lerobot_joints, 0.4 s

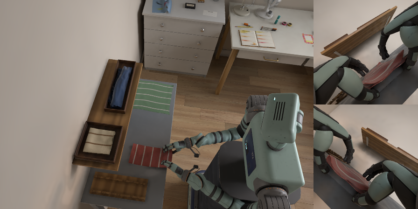R joints -5 5 -21 108 -4 -14 20, 460 -82 809, 66 31 -68, 69 10 72, 46, tips 13 10 104, 18 68 105, 3 68 105. L joints -1 -3 -27 102 -25 -15 34, 463 -2 810, 65 -34 -68, -68 14 -72, 46, tips 13 -10 104, 18 -69 105, 3 -69 105. Torso joints 246. Base. Camera 515 457 2111, 3 -55 -83, -99 -11 4
{"right_j1.pos": -4.9, "right_j2.pos": 5.1, "right_j3.pos": -20.8, "right_j4.pos": 108.2, "right_j5.pos": -3.7, "right_j6.pos": -13.7, "right_j7.pos": 19.8, "right_grip.pos": 57, "right_thumb_x.pos": 13.1, "right_thumb_y.pos": 9.8, "right_thumb_z.pos": 104.4, "right_index_x.pos": 17.6, "right_index_y.pos": 68.2, "right_index_z.pos": 105.3, "right_middle_x.pos": 3.3, "right_middle_y.pos": 68.5, "right_middle_z.pos": 105.2, "left_j1.pos": -1.1, "left_j2.pos": -2.8, "left_j3.pos": -27.4, "left_j4.pos": 101.7, "left_j5.pos": -24.6, "left_j6.pos": -15.0, "left_j7.pos": 34.2, "left_grip.pos": 57, "left_thumb_x.pos": 12.8, "left_thumb_y.pos": -10.0, "left_thumb_z.pos": 104.4, "left_index_x.pos": 18.0, "left_index_y.pos": -68.7, "left_index_z.pos": 105.4, "left_middle_x.pos": 3.5, "left_middle_y.pos": -68.7, "left_middle_z.pos": 105.2, "t1.pos": 245.5, "forward.pos": 0.0, "left.pos": 0.0, "turn_left.pos": 0.0}

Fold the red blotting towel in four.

{"right_j1.pos": -4.3, "right_j2.pos": 5.2, "right_j3.pos": -20.8, "right_j4.pos": 110.0, "right_j5.pos": -2.7, "right_j6.pos": -16.3, "right_j7.pos": 20.4, "right_grip.pos": 58, "right_thumb_x.pos": 13.1, "right_thumb_y.pos": 9.6, "right_thumb_z.pos": 104.4, "right_index_x.pos": 17.5, "right_index_y.pos": 68.4, "right_index_z.pos": 105.3, "right_middle_x.pos": 3.3, "right_middle_y.pos": 69.1, "right_middle_z.pos": 105.2, "left_j1.pos": 0.0, "left_j2.pos": -1.7, "left_j3.pos": -28.2, "left_j4.pos": 103.4, "left_j5.pos": -23.9, "left_j6.pos": -17.9, "left_j7.pos": 36.1, "left_grip.pos": 57, "left_thumb_x.pos": 12.8, "left_thumb_y.pos": -9.9, "left_thumb_z.pos": 104.4, "left_index_x.pos": 17.9, "left_index_y.pos": -68.9, "left_index_z.pos": 105.4, "left_middle_x.pos": 3.5, "left_middle_y.pos": -68.3, "left_middle_z.pos": 105.1, "t1.pos": 245.1, "forward.pos": 0.1, "left.pos": -0.2, "turn_left.pos": 0.0}
